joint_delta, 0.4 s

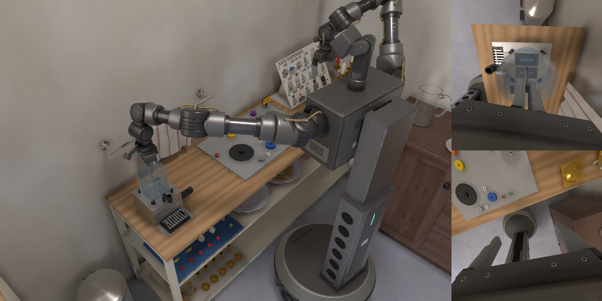R joints 149 29 -121 133 -55 38 -169, 373 -199 1177, 0 0 -100, 0 -100 0, 110. L joints 112 59 -135 47 -78 26 -17, 481 703 996, 0 0 -100, 100 -6 0, 8. Torso joints 758. Base. Camera -644 1080 2094, 62 -42 -66, -59 -81 -4

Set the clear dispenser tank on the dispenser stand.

R500501500501500500500500 L499506505511502492507493 B500500500
